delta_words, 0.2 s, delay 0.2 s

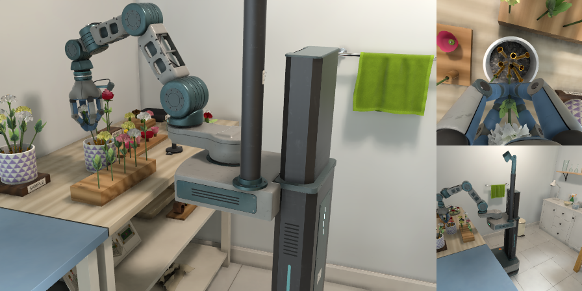R -446 434 1550, 7 100 -6, -83 2 -56, 1, tips 0 -9 157, 9 0 157, 0 11 158, -10 0 159. Base. Camera 1385, 0 31 95, 100 -1 0

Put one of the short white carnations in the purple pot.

R left 2 up 7 away 1 tipaway 0 open 18t500486500i515500500m500513499r485500499 B500500500
